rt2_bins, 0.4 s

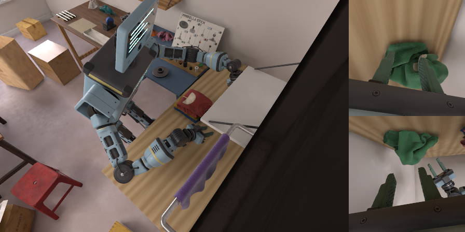R 598 -96 934, 58 68 -45, -80 58 -17, 40. L 712 252 881, 35 -40 -85, 69 -51 52, 42. Base. Camera 643 -666 1854, -23 54 -81, 94 34 -4

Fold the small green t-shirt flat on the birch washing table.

0 128 128 128 128 128 128 162 133 124 125 107 147 172 157 128 128 128
